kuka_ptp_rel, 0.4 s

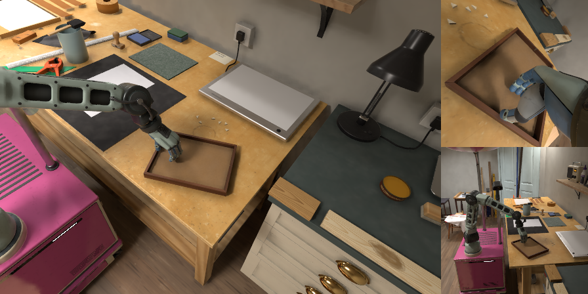R joints -28 15 38 102 -37 47 58, 600 437 931, -13 -5 -99, 89 43 -14, 38, tips 12 11 104, 18 59 105, 4 63 105, -10 61 102, -23 62 92. Camera 1025 67 1586, -35 57 -75, 79 61 9

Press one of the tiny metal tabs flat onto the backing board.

PTP_REL {A1 -1.91, A2 -1.37, A3 -1.78, A4 2.53, A5 -5.44, A6 -2.95, A7 5.74}
GRIP(16.6)
SET_thumb({thumb_x 0.2, thumb_y 6.5, thumb_z -1.5})
SET_index({index_x 0.0, index_y -4.0, index_z -0.2})
SET_middle({middle_x 0.0, middle_y -2.3, middle_z -0.2})
